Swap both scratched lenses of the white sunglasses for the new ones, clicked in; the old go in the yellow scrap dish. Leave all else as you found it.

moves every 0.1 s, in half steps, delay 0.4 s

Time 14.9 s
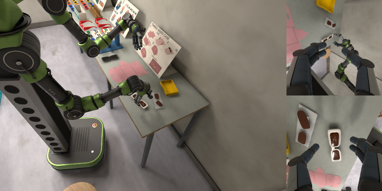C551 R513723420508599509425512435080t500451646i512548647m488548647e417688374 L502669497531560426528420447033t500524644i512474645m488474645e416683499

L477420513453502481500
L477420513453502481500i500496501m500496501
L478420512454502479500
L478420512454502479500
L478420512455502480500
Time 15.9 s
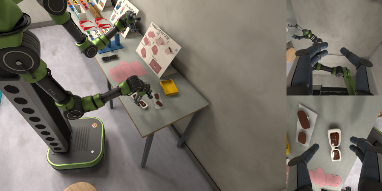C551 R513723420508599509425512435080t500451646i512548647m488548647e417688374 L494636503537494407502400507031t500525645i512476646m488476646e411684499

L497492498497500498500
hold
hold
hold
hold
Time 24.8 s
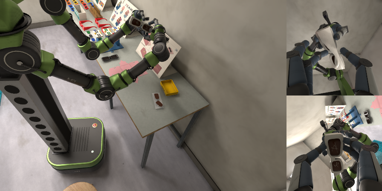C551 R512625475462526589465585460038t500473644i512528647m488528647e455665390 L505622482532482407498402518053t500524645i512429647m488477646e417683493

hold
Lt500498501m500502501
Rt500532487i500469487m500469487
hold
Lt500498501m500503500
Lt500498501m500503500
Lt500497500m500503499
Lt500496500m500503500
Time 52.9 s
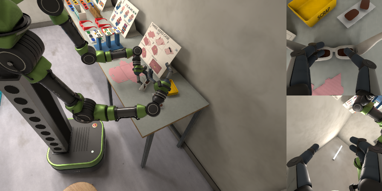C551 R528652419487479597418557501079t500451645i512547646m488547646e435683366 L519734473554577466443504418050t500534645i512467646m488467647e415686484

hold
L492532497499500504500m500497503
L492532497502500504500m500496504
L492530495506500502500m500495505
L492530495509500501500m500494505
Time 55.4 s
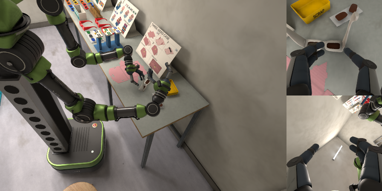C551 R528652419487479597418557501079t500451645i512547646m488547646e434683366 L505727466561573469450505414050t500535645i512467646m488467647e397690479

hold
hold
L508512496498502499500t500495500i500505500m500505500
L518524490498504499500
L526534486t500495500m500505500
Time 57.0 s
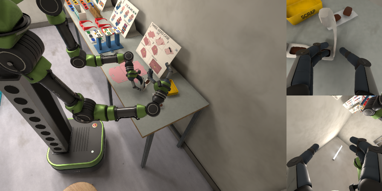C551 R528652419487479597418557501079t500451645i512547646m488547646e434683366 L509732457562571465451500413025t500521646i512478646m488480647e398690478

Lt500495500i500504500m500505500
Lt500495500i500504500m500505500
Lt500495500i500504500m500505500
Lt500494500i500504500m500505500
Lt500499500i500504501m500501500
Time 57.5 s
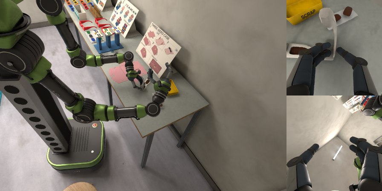C551 R528652419487479597418557501079t500451645i512547646m488547646e435683366 L509732457562571465451500413011t500513646i512484646m488487647e398690478

Li500504500
Lt500497499i500501500m500503499
Lt500484492i500509495m500513494
L500486500t500472483i500518490m500522489
L500472500t500465475i500526485m500529483
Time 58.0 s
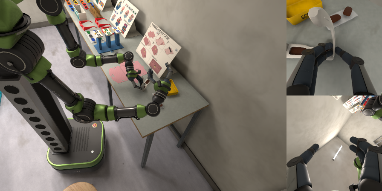C551 R528652419487479597418557501079t500451645i512547646m488547646e435683366 L509732457562571465451500413002t500509646i512488647m488490648e398690478

L500456500t500467477
L498448499497500501500
L497442498493500500500
L498434496487500498500
L497418493476500496500
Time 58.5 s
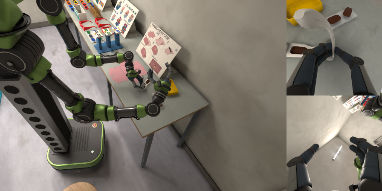C551 R528652419487479597418557501079t500451645i512547646m488547646e435683366 L509731457561571465451500413000t500506644i512490646m488491647e399690478

L498400489466500497500
L497386486457500496500
L495378485453500495500
L495376482451500494500
L495376482451502494500t500469479
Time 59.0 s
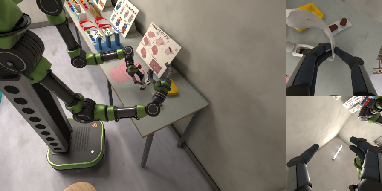C551 R528652419487479597418557501079t500451645i512547646m488547646e434683366 L509719457562568461451495413000t500506644i512490646m488491647e399690478

L495376482451502494500
L497376483451502494500
L497376483451500494500
L497376483451500494500
L495376482448500495500
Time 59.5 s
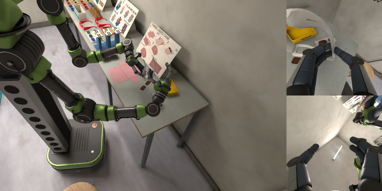C551 R528652419487479597418557501079t500451645i512547646m488547646e434683366 L509695453564551442450470419000t500506644i512490646m488491647e400690480

L496376481448500495500
L496378481449500493500
L496378481451500494500
L494378480451500494500
L494376480451500494500
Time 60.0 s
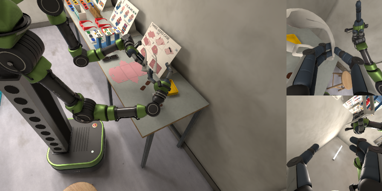C551 R528652419487479597418557501079t500451645i512547646m488547646e434683366 L509669449565527429449446433000t500506644i512490646m488491647e402689480

L494378480451500494500
L496382481451500494500
L497400483460500495500
L496422488469500496500t500470480i500527485m500530483
L497452493481500497500
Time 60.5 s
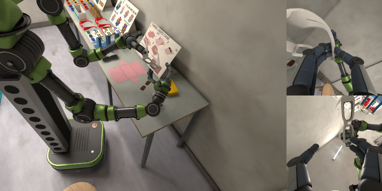C551 R528652419487479597418557501079t500451645i512547646m488547646e434683366 L509644445565499424447428455000t500506644i512490646m488491647e403689479

hold
hold
hold
hold
R496494507497504498500
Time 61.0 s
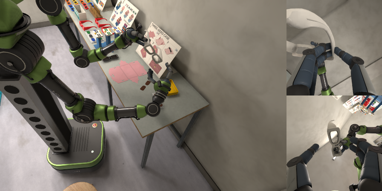C551 R528652419487479597418557501079t500451645i512547646m488547646e434683366 L508624442565477427445421475000t500506644i512490646m488492647e405689478

R494488513492508497500
R489480524485516497500
R485472533482520495500
R486474546482518495500
R488478554486514496500
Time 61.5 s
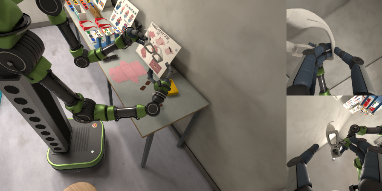C551 R528652420488480597418558502079t500451645i512547646m488547646e434683366 L508623442565476428444421476000t500506644i512490646m488492647e405689478

R494486556
R496490550
R499494535
hold
hold
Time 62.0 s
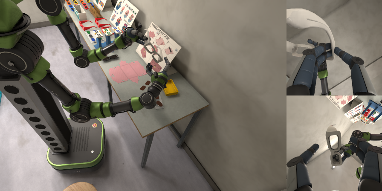C551 R526648428498491600420560504079t500451645i512547646m488547646e430685367 L508623442565476428444421476000t500506644i512490646m488492647e405689478

hold
hold
Rt500506500i500494500m500494500
hold
hold
Rt500505500i500495500m500495500
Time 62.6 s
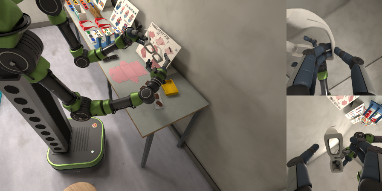C551 R526647433499492600420560505079t500451645i512547646m488548646e429685369 L508623442565476428444421476000t500506644i512490646m488492647e405689478

Rt500505500i500495500m500495500
Rt500505500i500495500m500495500
Rt500505500i500495500m500495500
Rt500505500i500495500m500495500
Rt500505500i500495500m500495500
Rt500505500i500495500m500495500
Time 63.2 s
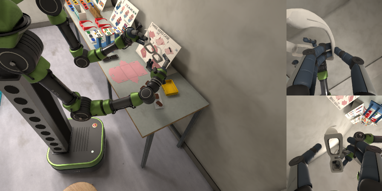C551 R526647433499492600420560505064t500459645i512540646m488540646e429685369 L508623442565476428444421476000t500506644i512490646m488492647e405689478

Rt500505500i500495500m500495500 Lt500470481i500527484m500530482
Rt500505500i500495500m500495500
Rt500505500i500495500m500495500
Rt500505500i500495500m500495500
Rt500501500i500499500m500499500
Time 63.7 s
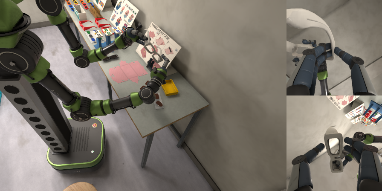C551 R526647433499492600420560505049t500467645i512532646m488533646e429685369 L508623442565476428444421476000t500506644i512490646m488492647e405689478

Rt500514496i500490498m500490498
Rt500528490i500479494m500479494
Rt500536483i500471490m500471490
hold
Rt500534484i500470489m500470489
Ri500469489
hold
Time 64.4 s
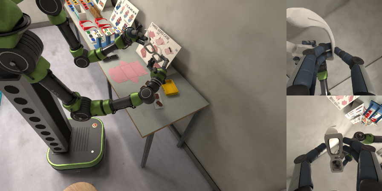C551 R526647433499492600420560505040t500472645i512529647m488529647e429685369 L508623442565476428444421476000t500506644i512490646m488492647e405689478

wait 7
Lt500471482i500528483
hold
hold
hold
hold
Lt500484492i500515493m500516492
Lt500501500i500501500m500501500
Lt500501500i500499500m500499500
Lt500502500i500497500m500497500
Lt500503499i500497499m500497499
Lt500509500i500492500m500492500
Lt500518500i500484500m500484499
Lt500524501i500477501m500478500
Lt500527500i500473500m500474500
Lt500528500i500471500m500472500
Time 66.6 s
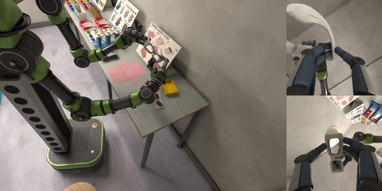C551 R526647433499492600420560505038t500473644i512529646m488529646e429685369 L508623442565476428444421476004t500509645i512487646m488489647e405689478

Rt500533485i500469488m500469488 Lt500521500i500481500
Li500490500
hold
Lm500498500
hold
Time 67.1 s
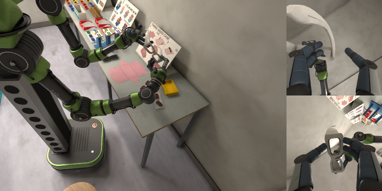C551 R526647433499492600420560505038t500473644i512529646m488529646e429685369 L508623442565476428444421476073t500545646i512454647m488456647e405689478

hold
L489496505
L475494512498502499500
L454486527496504499500
L430478545494506498500
L421460556491508499500
L426436554488510497500
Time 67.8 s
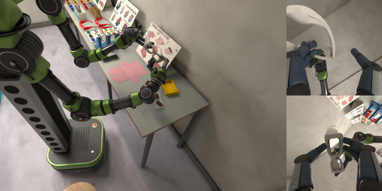C551 R526647433499492600420560505038t500473644i512529646m488529646e429685369 L508623443565476428444421476088t500553646i512448647m488448647e405689478

L460418543486512496500
L507412529484514495500
L547440519486512496500
L565486514489508498500
L565530507
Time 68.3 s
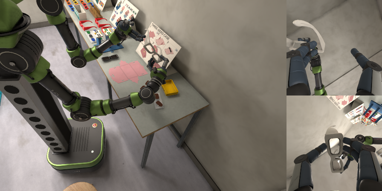C551 R526647433499492600420560505038t500473644i512529646m488529646e429685369 L495616452561471426442420484088t500553646i512448647m488448647e399690479

L556556498
Rt500532486 L549566484
L544566469
L540560457
L532550447
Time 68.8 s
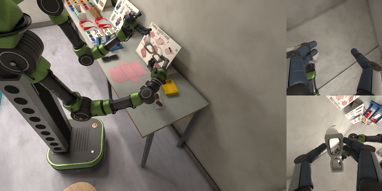C551 R527648433499492600420560505038t500473644i512529646m488529646e429685369 L504610455556464425440420494088t500553646i512448647m488448647e410687482

L522538448
L512526453
L504514464
L502506479
L498506499
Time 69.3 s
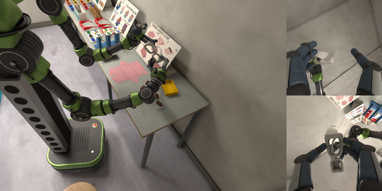C551 R527647433499492600420560505038t500473644i512528646m488529646e429685369 L513622448556464425440420494088t500553646i512448647m488448647e412687480

L498510521500502500500
L498534537
R497498501 L497570548
L502602552
L510618554
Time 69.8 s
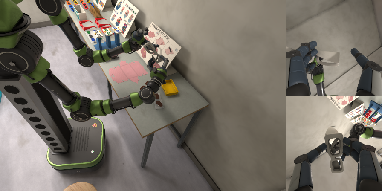C551 R526647433499492600420560505038t500473644i512528646m488529646e429685369 L515625443556464425440420493088t500553646i512448647m488448647e412687478

L526622551
L544622546
L564616537
L577610529
L592592517
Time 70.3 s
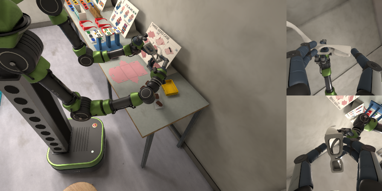C551 R526647433499492600420560505038t500473644i512528646m488529646e429685369 L516642453555464425440420494088t500553646i512448647m488448647e411687480

L601570506
L597536494
L581504486
L554488483
hold
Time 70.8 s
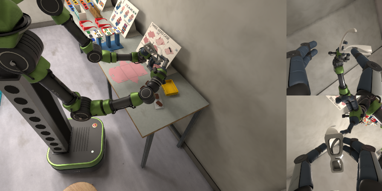C551 R526647434499492600420560505038t500473644i512528646m488529646e429685369 L530664460555463425439421495088t500553646i512448647m488448647e425681484

L509492494
hold
hold
hold
L488486500
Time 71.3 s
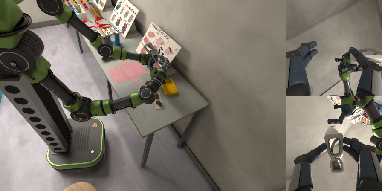C551 R526647433499492600420560505038t500473644i512528646m488529646e429685369 L544666458555464425440421494088t500553646i512448647m488448647e444669486

L477470499501500498500
L460450495
L450436489
L444432475500500500500
L444436461
L451446447
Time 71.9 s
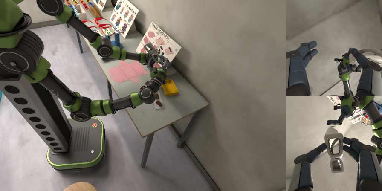C551 R527647433499492600420560505038t500473644i512528646m488529646e429685369 L543664458555464425440420494088t500553646i512448647m488448647e442671486

L458456439
L470468444
L479480452
Rt500532487i500469487 L488490471
L493494486
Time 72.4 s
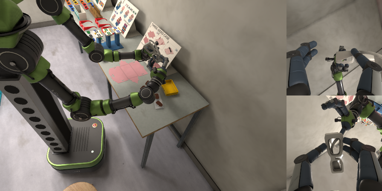C551 R526647433499492600420560505038t500473644i512528646m488529646e429685369 L533652452555465424440420493088t500553646i512448647m488448647e428680482

L496496507
L495496523
L487502542
L478508555
L475512553
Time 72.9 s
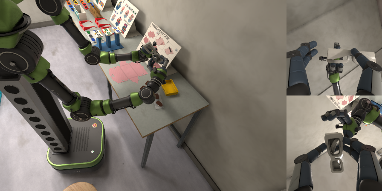C551 R526647433499492600420560505038t500473644i512528646m488528646e429685369 L529648444555464424440420494088t500553646i512448647m488448647e423683479

L476512544
L485506526
L491502513
hold
hold
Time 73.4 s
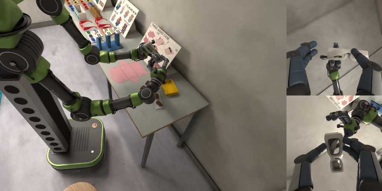C551 R526647433499492600420560505038t500473645i512528646m488528646e429685369 L527649451555464425440421494088t500553646i512448647m488448647e421683481

hold
R495510497494500498500
R493524496484500499500
R489546491472500499500
R486562488462500499500
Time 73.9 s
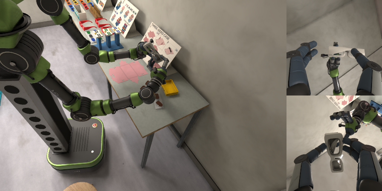C551 R526647433499492600420560505038t500473645i512528646m488528646e429685369 L525650455555464424440420494088t500553646i512448647m488448647e420684482

R484576487453500498500
R483580486452500497500
R483582486449500498500
R483584486449500498500
R484582487449500498500
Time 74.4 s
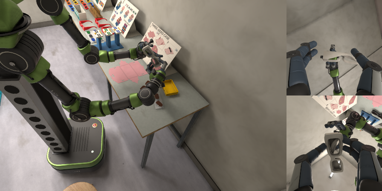C551 R525655432499507600421561495038t500473645i512528646m488528646e428685369 L525650455555464424440420494088t500553646i512448647m488448647e420684482

R484582487449500498500
R484582487449500498500
R483582489449500498500
R483584489449500498500
R483584489449500498500
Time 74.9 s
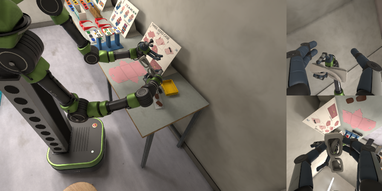C551 R522673429500541591422557475038t500473645i512528646m488528646e426686368 L525650455555464424440420494088t500553646i512448647m488448647e420684482

R483584489449500498500
R483582489449500498500
R483584489449500498500
R483584489449500498500
R482584491450500496500
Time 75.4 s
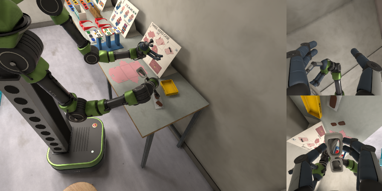C551 R519691427501570571423546456038t500473645i512528646m488528646e423687369 L525650455555464424440420494088t500553646i512448647m488448647e420684482

R484584492450500496500
R484584492450500496500
R485586490449500498500
R487588491454500496500
R488586492463500498500
